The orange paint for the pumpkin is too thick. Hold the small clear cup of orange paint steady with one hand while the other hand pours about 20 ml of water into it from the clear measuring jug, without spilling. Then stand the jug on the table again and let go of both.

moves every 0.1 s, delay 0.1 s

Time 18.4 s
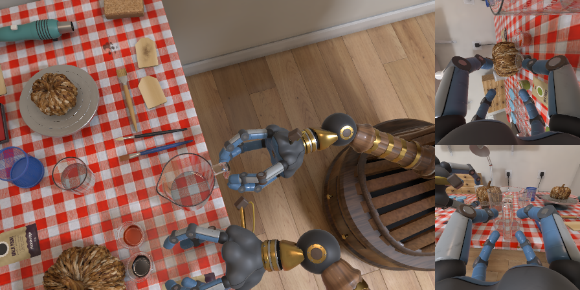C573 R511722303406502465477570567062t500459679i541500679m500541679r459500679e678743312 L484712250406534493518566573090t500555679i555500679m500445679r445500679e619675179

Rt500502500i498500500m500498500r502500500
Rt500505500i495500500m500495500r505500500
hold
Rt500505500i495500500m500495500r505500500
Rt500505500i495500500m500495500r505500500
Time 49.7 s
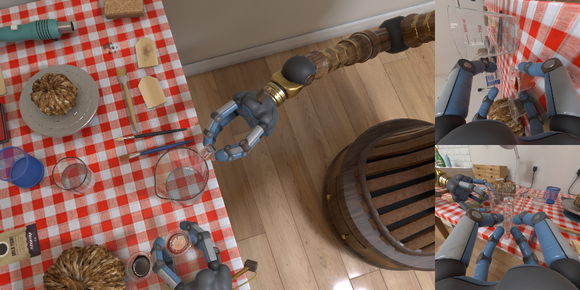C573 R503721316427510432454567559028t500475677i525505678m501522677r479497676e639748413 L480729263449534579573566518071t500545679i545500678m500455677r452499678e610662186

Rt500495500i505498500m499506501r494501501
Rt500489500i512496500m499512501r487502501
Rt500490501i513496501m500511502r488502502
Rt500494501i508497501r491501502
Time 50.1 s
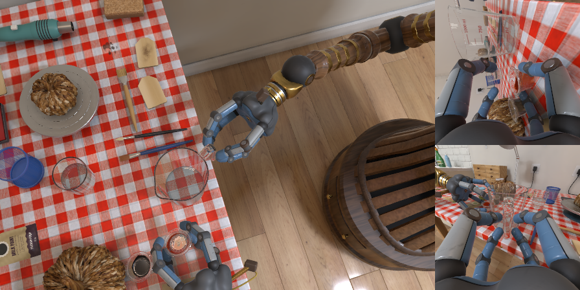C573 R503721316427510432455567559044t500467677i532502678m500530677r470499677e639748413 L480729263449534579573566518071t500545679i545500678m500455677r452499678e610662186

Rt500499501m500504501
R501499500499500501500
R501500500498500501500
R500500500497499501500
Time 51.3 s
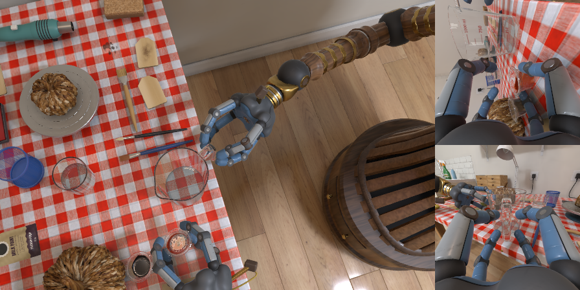C573 R502722316428500430451571551053t500464679i537500679m500536679r464500679e639746418 L480729263449534579573566518071t500545679i545500678m500455677r452499678e610662186

hold
hold
hold
hold
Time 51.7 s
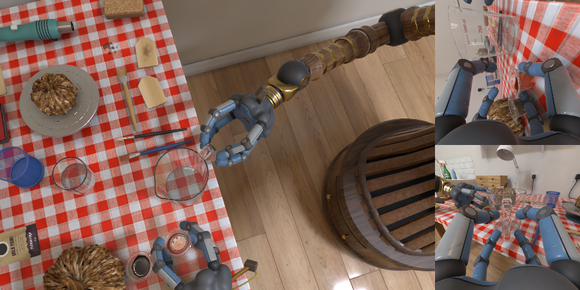C573 R502722315428500430450570551053t500464679i537500679m500536679r464500679e639746418 L480729263449534579573566518071t500545679i545500678m500455677r452499678e610662186

hold
hold
hold
R501499499
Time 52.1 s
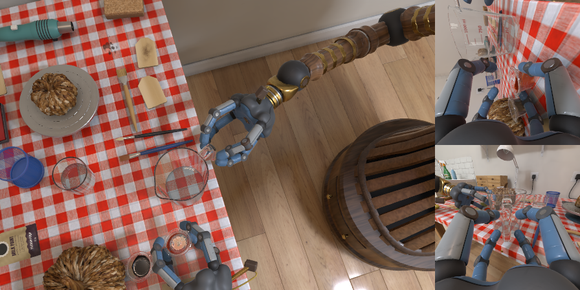C573 R502722315428500430450570551053t500464679i537500679m500536679r464500679e639746418 L480729263449534579573566518071t500545679i545500678m500455677r452499678e610662186

R501499498500500499500
hold
hold
hold
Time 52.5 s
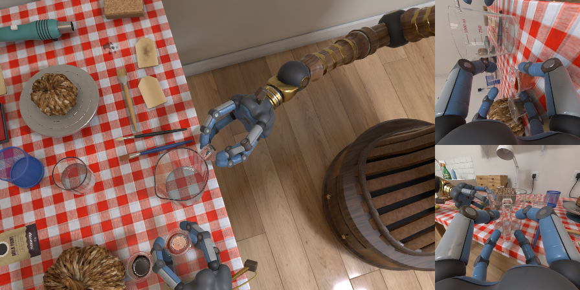C573 R502722315428500430451571551053t500464679i537500679m500536679r464500679e639747417 L480729263449534579573566518071t500545679i545500678m500455677r452499678e610662186

Rt500504500i496500500m500496500r504500500
hold
Rt500504500i496500500m500496500r504500500
Rt500504500i496500500m500495500r505500500
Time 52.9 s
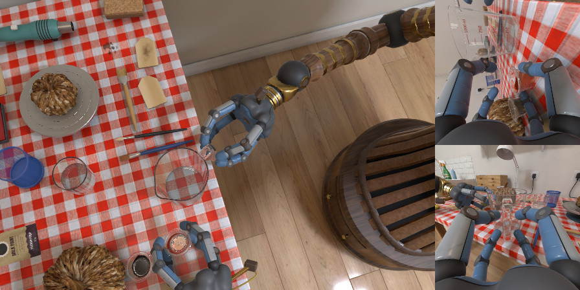C573 R502722315428500430451571551046t500467679i534500679m500533679r467500679e639747417 L480729263449534579573566518071t500545679i545500678m500455677r452499678e610662186

Rt500504500i496500500
Rt500504500i496500500m500495500r505500500
Rt500504500i495500500m500495500r505500500
Rt500504500i495500500m500495500r505500500
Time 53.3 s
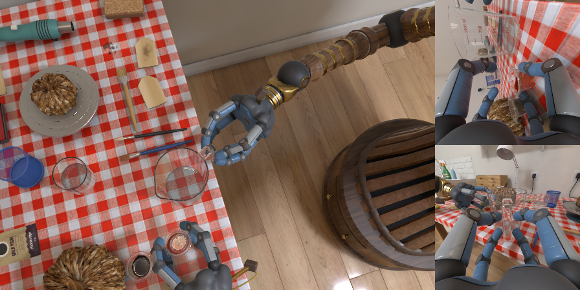C573 R502722315428500430451571551037t500471679i530500679m500529679r472500679e639747417 L480729263449534579573566518071t500545679i545500678m500455677r452499678e610662186

Rt500499500i495500500m499500500r505500500
Rt500503499i496500498m499495498r505500498
Rt500510495i486500493m499485492r515501492
Rt500517491i477499487m499475486r523501486
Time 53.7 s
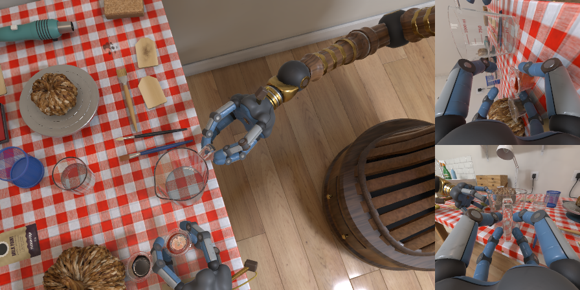C573 R502722315428500430451571551035t500473679i527500679m501527679r474499679e639747417 L480729263449534579573566518071t500545679i545500678m500455677r452499678e610662186

Rt500518490i475499486m499473485r525502485
Ri478497487m497476486r522503487
R502498500t500515492i479495488m495478488r520505489
R502495500i479493488m494478488
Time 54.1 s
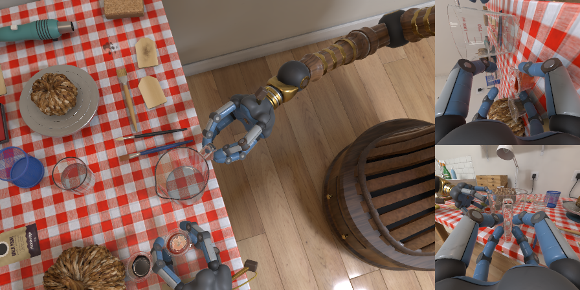C573 R502722315428500430451571551027t500476677i523503677m504523677r479497676e639747417 L480729263449534579573566518071t500545679i545500678m500455677r452499678e610662186

R501491500m493478488r519506489
R501486500
R501483500i480492488m493479488r519507489
R501481500
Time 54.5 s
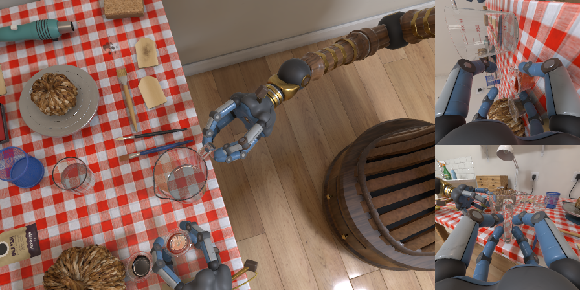C573 R502718315428501430451571551026t500476677i523503677m504522677r479496676e638747415 L480729263449534579573566518071t500545679i545500678m500455677r452499678e610662186

R502484500i480490488m492479488r519508489
R502489499499500501500e495499500
R501493500t500516491i479489488r519509489e496498501
Re497499501
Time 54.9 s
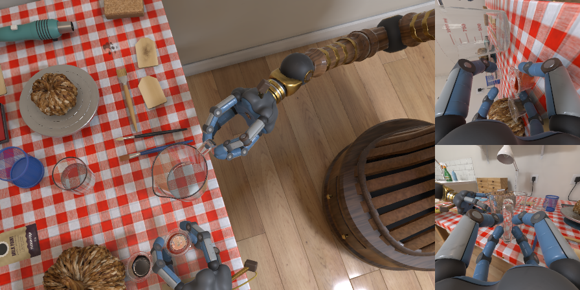C573 R502713315428501430451571551026t500476677i523503677m504522676r479497676e637748414 L480729263449534579573566518071t500545679i545500678m500455677r452499678e610662186

Rm491480488r519510489
Ri479488487m490480488
hold
Ri479487487r519511489
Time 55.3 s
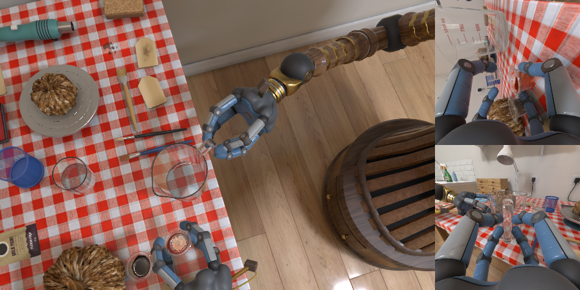C573 R502712315428501430451571551026t500476677i523502677m504522676r479497676e637748414 L480729263449534579573566518071t500545679i545500678m500455677r452499678e610662186

hold
Ri479486487m489480489r519512489
hold
hold
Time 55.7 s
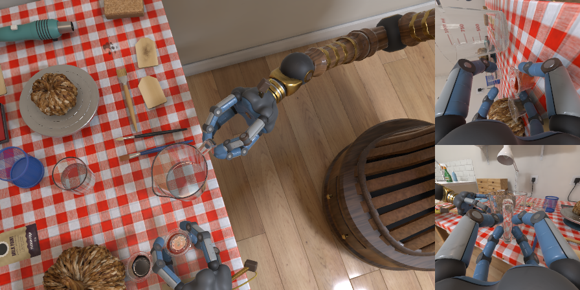C573 R502712315428501430451571551026t500476677i523502677m504522676r479497676e637748414 L480729263449534579573566518071t500545679i545500678m500455677r452499678e610662186

hold
Rt501517491i479485487m488480489r519513490
R500497500
R499494500501499500500t501517491m487480489r519514489
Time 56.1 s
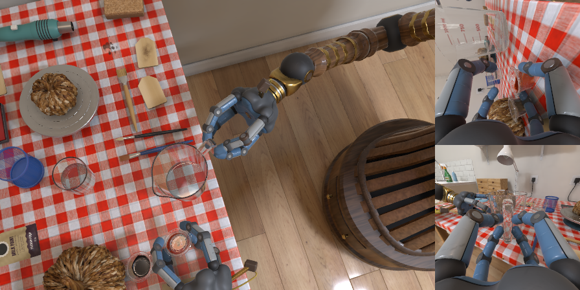C573 R502712315428501430451571551027t500476678i523502677m504522677r479497676e636748414 L480729263449534579573566518071t500545679i545500678m500455677r452499678e610662186

R498491501504497499500
R496488504506495498500
R494486506508494497500
R494486507511493496500t501517490m486480488r519515488
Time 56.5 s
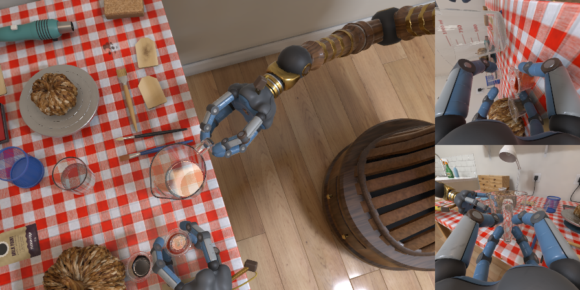C573 R500709316432508427451569553027t500476678i523502677m503522677r478497677e627740423 L480729263449534579573566519071t500545679i545500678m500455677r452499678e610662186

R494485507512491496500
R494486506512491496500e459449536
R493487506512492496500e460448529
R493487504512492495500t501517490m485480488e462450521
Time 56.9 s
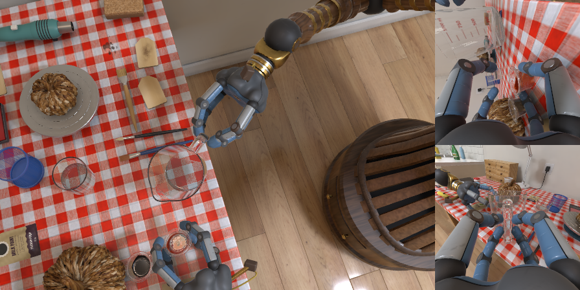C573 R497704319443527423448561559027t500476677i523502677m503522677r478498676e610719438 L480729263449534579573566518071t500545679i545500678m500455677r452499678e610662186

R493487503512491495500t501517491i479484487r519516489e463451514
R493488502513491496500t501517490m484480488e464453508
R493489501513492496500t501517490
R493489499512492495500t501517490
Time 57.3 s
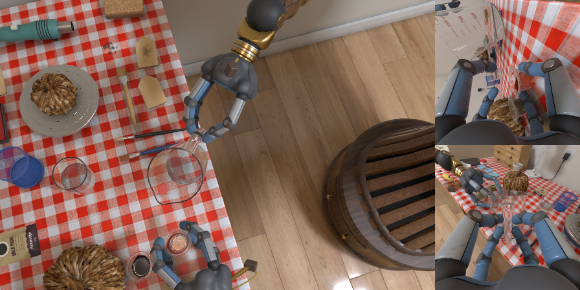C573 R494700320455546423444553564027t500476677i523502677m503522677r478498677e595699443 L480729263449534579573566518071t500545679i545500678m500455677r452499678e610662186

R492489497512491495500t501517490
R491490496512491496500t501517490r520516488
R491491494513492496500t501517490i480484487
R491492493513492496500t501517490
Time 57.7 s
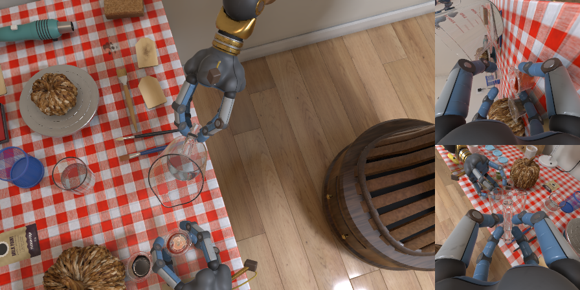C573 R490697319469562428440546565027t500476677i523502677m503522677r478498677e582681439 L480729263449534579573566518071t500545679i545500678m500455677r452499678e610662185

R492492491513492495500t502517490
R491493490512492495500t502517490m484479487
R491493489512492496500t502517490e470463468
R491494488512492496500t502517490
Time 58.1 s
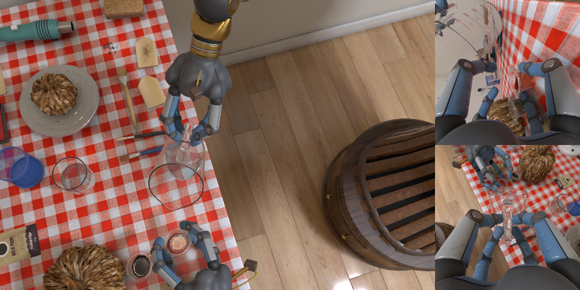C573 R486696316483577438434538565027t500476677i523502677m503523677r478498677e569665428 L480729263449534579573566518071t500545679i545500678m500455677r452499678e610662185

R492495487511493497500t502517490
R494497487510494497500t502517490
R494497489509495498500t502517490
R495497489508496498500t502517490
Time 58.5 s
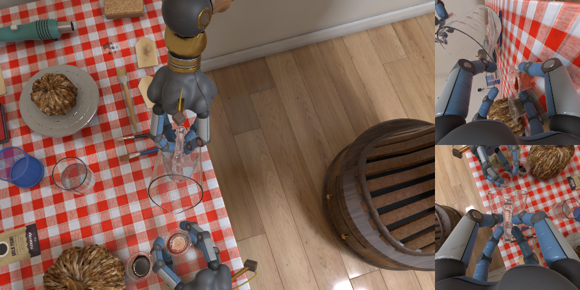C573 R483695311494587450429531564027t500476677i523502677m503523677r478498677e561655415 L480729263449534579573566518071t500545679i545500678m500455677r452499678e610662185

R496498490507496498500t502517490
R497498492505497499500t502517490
R498499494503498499500t502517490
R500499496503499500500t502517490
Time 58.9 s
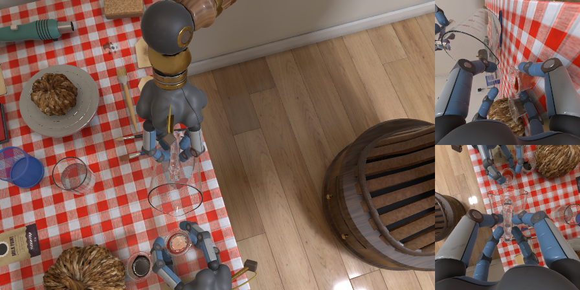C573 R481695307499591458427528562027t500476677i523502677m503523677r478498677e557651405 L480729262449534579573566518071t500545679i545500678m500455677r452499678e610662185

R501498497t502517490
Rt502517490
R501498500500500500500t502517490
Rt502517490
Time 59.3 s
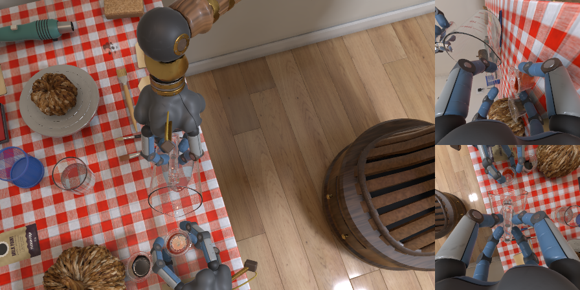C573 R480695306499592460426526562027t500476677i523502677m503523677r478498677e557650404 L480729263449534579573566518071t500545679i545500678m500455677r452499678e610662185

Rt502517490
Rt502517490
Rt502517490
Rt502517490
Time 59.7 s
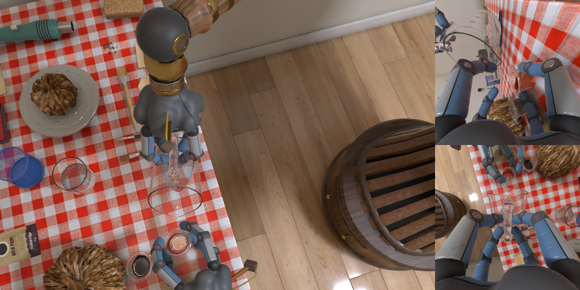C573 R480695306499592460426526562027t500476677i523502677m503523677r478498677e557650404 L480729263449534579573566518071t500545679i545500678m500455677r452499678e610662185

Rt502517490
Rt502517490
Rt502517490
Rt502517490
